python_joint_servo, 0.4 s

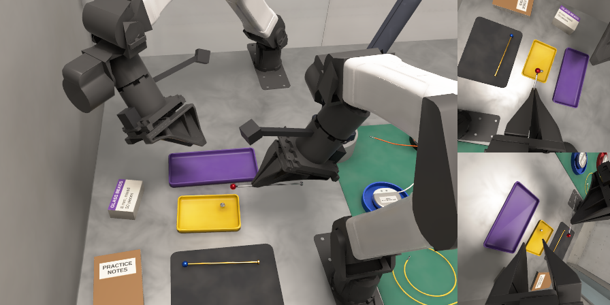R joints 44 39 64 78 57 2, 273 41 102, -39 39 -84, -55 63 55, 32. L joints 88 -27 140 63 117 -89, 182 144 93, 46 -3 -89, 4 -100 6, 2. Camera 303 583 635, -11 -68 -72, -99 16 0
right.servo_j([0.774, 0.676, 1.111, 1.367, 0.989, 0.035])
right.gripper.move(0.032)
left.servo_j([1.537, -0.468, 2.448, 1.106, 2.045, -1.561])
left.gripper.move(0.002)

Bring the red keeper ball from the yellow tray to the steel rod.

right.servo_j([0.818, 0.658, 1.098, 1.399, 0.927, -0.039])
left.servo_j([1.759, -0.476, 2.526, 1.170, 2.188, -1.541])
left.gripper.move(0.000)
